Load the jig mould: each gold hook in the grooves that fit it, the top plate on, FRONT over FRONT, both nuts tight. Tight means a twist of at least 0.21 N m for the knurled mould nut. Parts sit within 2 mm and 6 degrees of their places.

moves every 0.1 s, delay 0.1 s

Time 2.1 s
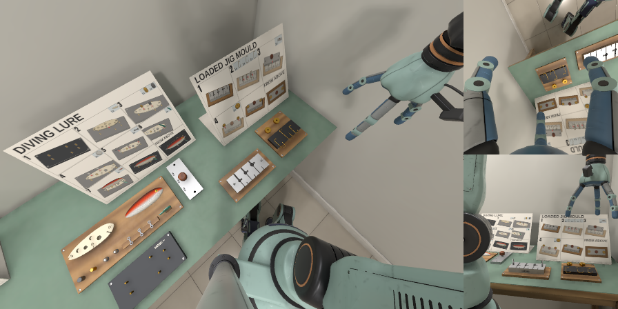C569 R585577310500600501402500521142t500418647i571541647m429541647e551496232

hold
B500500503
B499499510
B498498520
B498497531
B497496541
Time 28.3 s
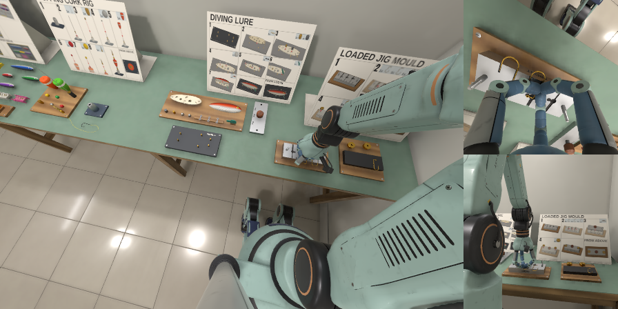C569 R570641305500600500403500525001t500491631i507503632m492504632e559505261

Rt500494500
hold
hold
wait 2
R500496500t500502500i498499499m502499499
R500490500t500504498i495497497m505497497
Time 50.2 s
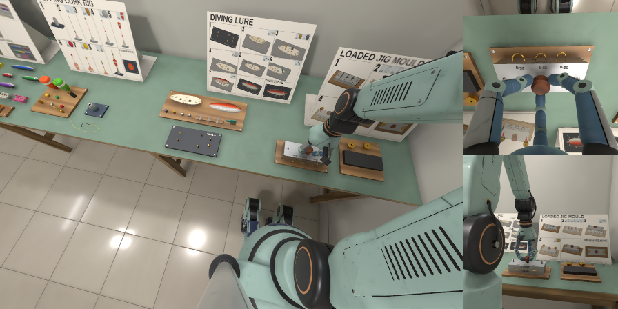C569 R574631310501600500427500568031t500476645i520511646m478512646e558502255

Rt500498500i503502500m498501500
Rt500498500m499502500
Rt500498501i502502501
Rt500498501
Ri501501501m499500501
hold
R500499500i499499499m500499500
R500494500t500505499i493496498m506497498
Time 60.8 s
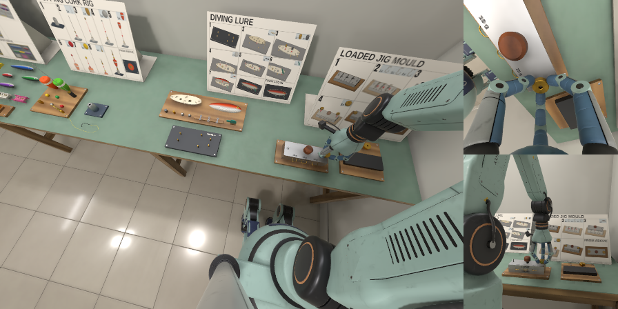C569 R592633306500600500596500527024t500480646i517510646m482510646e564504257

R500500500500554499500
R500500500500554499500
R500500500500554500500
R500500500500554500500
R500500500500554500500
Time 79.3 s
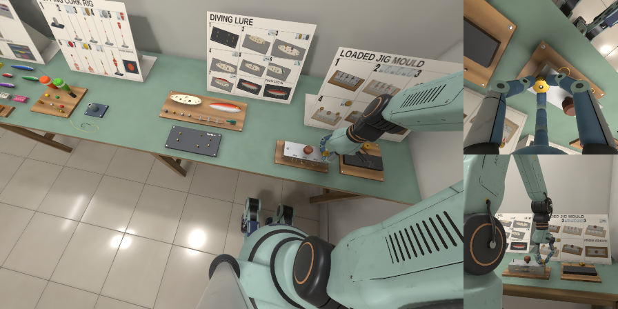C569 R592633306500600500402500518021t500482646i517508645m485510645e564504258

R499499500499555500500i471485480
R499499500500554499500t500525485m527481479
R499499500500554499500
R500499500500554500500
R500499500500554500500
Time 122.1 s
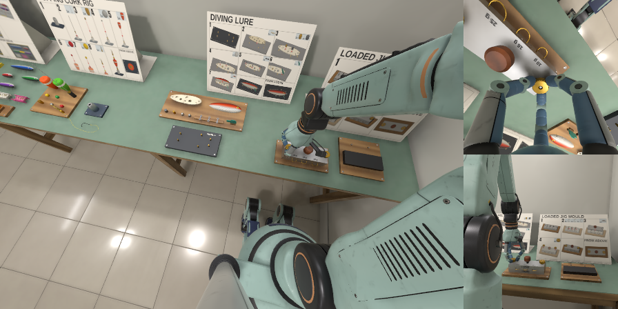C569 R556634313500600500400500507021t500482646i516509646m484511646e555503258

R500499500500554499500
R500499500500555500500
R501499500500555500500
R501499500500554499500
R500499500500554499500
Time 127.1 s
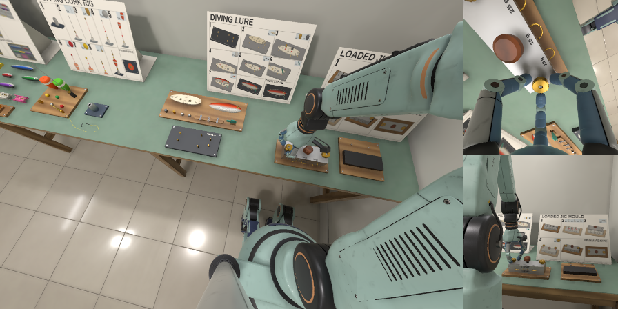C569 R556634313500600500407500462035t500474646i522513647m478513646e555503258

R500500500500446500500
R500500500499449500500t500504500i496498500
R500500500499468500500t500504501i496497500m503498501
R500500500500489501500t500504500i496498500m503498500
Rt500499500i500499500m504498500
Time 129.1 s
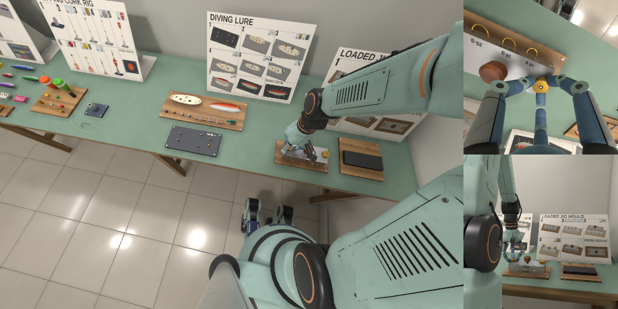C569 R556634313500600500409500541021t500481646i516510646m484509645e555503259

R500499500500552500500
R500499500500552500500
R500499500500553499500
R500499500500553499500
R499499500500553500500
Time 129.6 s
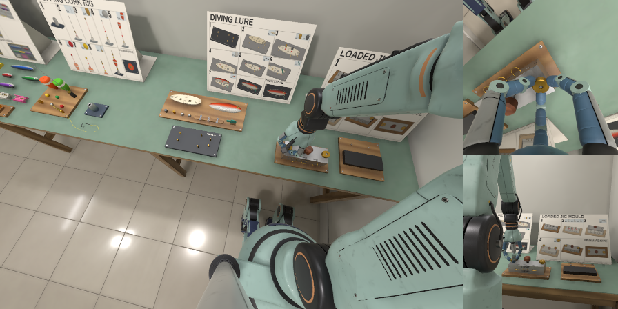C569 R556634313500600500484500599021t500481646i516510646m484509645e555503259

R500499500501553500500
R500499500500552499500
R499499500500549499500
R500499500500545500500
R500499500500540500500
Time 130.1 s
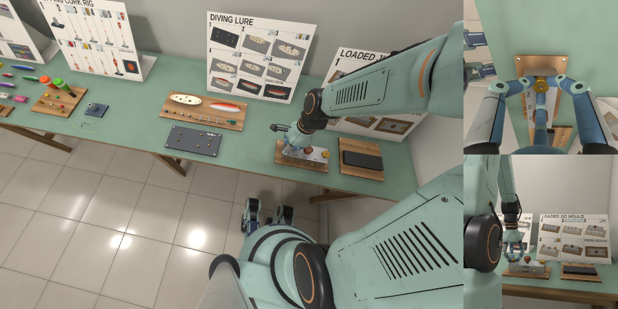C569 R556634313500600500577500563021t500481646i516510646m484509645e555503259

R500499500500535500500t500524486i471480477m527483480
R500499500500530500500t500519490i476485484m520486487
R500499500500527499500t500520490i474486483m520483486
R499499500500524499500t500523487i469486479m522480482
R499499500500522500500t500526485i466485476m525478479
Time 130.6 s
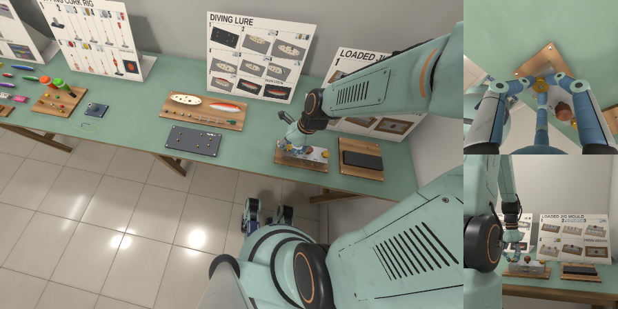C569 R556634313500600500599500513021t500481646i518506646m486512645e555503259

R500499500500520500500t500527484i465485474m526477477
R500499500500518500500m525476478
R500499500500516500500i465487475
R500499500500513500500
R500499501500508499500t501526485m523474479
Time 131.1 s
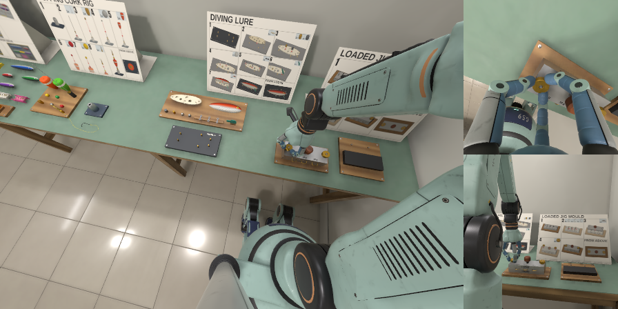C569 R556634313499600500597500478021t500482646i518505646m487513645e555503259

Rt501526485i464489476m522474479
R500499500500501500500
Rt501526485i464490476m522472479
hold
Rt501525485i464491476m521472479
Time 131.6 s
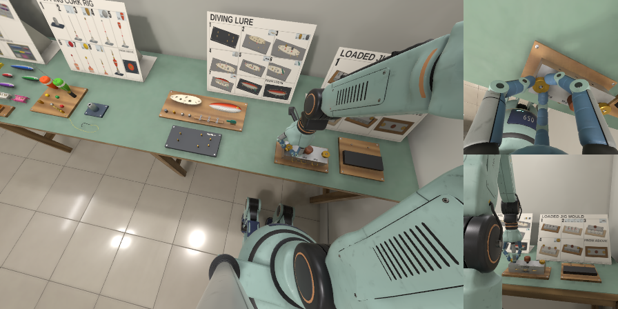C569 R556634313500600500596500471021t500482646i518505646m487513645e555503259

hold
Rt501525485i464491476m521471478
R500498500
Rt501526485i463491475m521470478
hold
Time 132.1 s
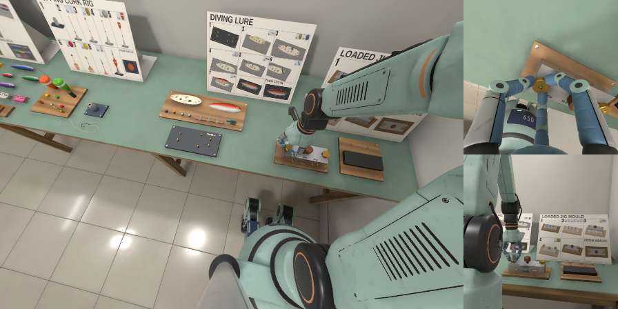C569 R556634313500600500596500472021t500481646i517506646m486512645e555503259

Rt501526484i463491475m522470477
Rt501526485i463492475
R500498500500505500500t501525485m524475478
R500498500500511500500t501525486i464491476m526479479
R500498499500515500500t501525486m527480479
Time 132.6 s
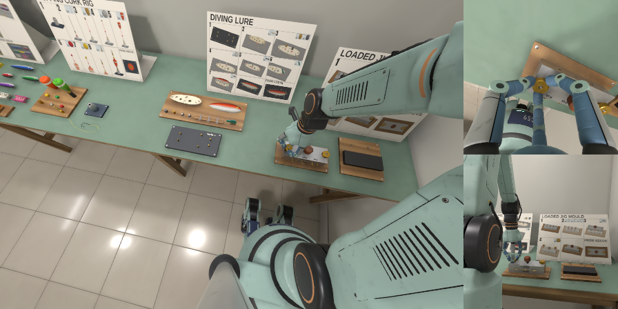C569 R556634313500600500595500469021t500482645i516508646m482505645e555503259

R500498499500516500500t501525486
R500498500500513500500t501524486
Rt501524486m526479479
Rt501524486
Rt501524486i464492476m525479479
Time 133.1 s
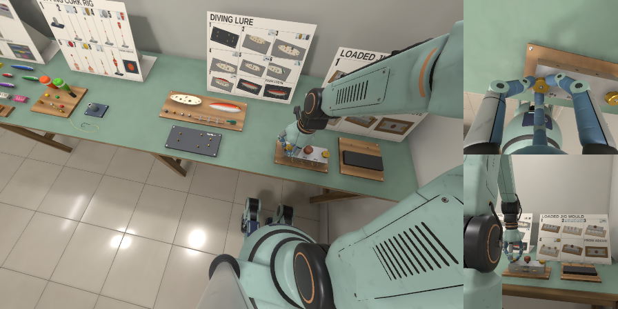C569 R556634313500600500587500451021t500482645i517507646m483507646e555503259

Rt501523487i464493477
Rt501523487
Rt501523486m526480479
Rt501524486
Rt501524486i463493476
Rt501524487m527480479
Rt501524487
R501497499t501523487
Rt501518490i470491482m521485485
Rt500506497i489498496m508494496
Rt500499500i501501500m499500500
R501498500t500497500i502502500m497501500
Rt500496500i503503500m496502500
hold
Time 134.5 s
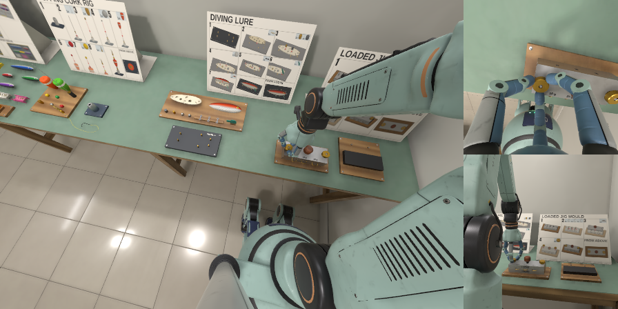C569 R556633313500600500587500450026t500479646i519508646m481509646e555503258

Ri502502500
Rt500499500i501502500m499502500
R500499500t500494500i505504500m496504500
R500494500t500491500i507506500m493506500
R500488500
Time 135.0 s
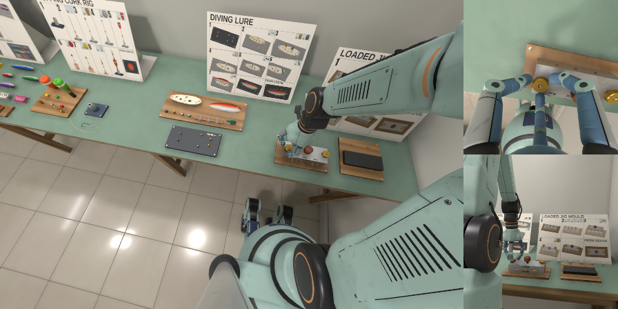C569 R556632313500600500586500450040t500472646i525513646m475513646e555503257

R499480499
R499472499
R499462498
R499456495
R499461492
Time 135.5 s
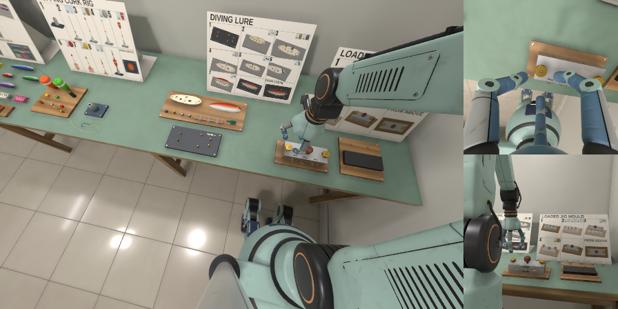C569 R556617313500600500586500450049t500468646i528516646m471516646e554499248

R498469490
R498479491
R498486492
R499493494
R500496496
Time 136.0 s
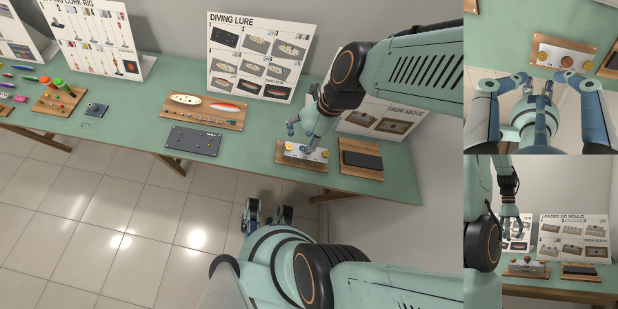C569 R555604308500600500587500450049t500468646i528516646m471516646e554496234

R500498499
hold
hold
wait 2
R500501500
R500502500
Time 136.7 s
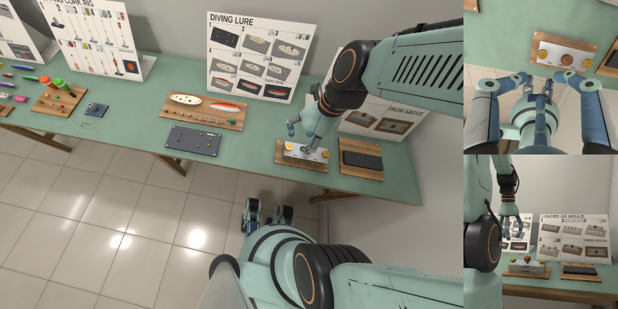C569 R555603307500600500587500450049t500468646i528516646m471516646e554496233

hold
hold
hold
hold
hold
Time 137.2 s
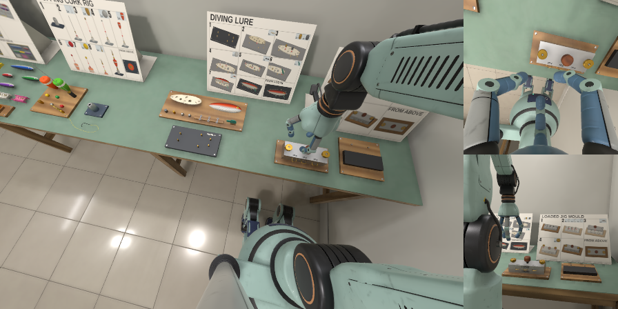C569 R555604307500600500586500450049t500468646i528516646m471516646e554496233

hold
hold
hold
hold
hold
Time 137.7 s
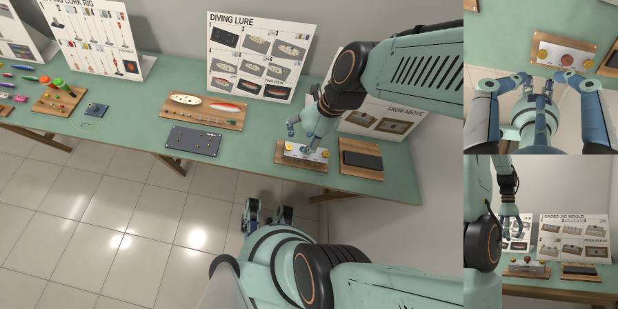C569 R555604307500600500586500450049t500468646i528516646m471516646e554496233

done
